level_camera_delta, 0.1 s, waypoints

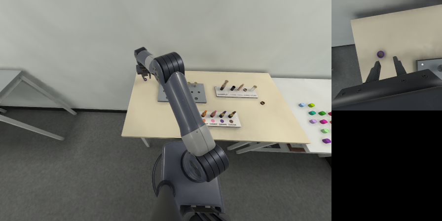R -146 611 652, -3 97 23, 99 0 13, 38. Base. Camera 664, 0 87 50, 100 0 0

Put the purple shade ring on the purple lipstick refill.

R481509520502499500500 B500500500
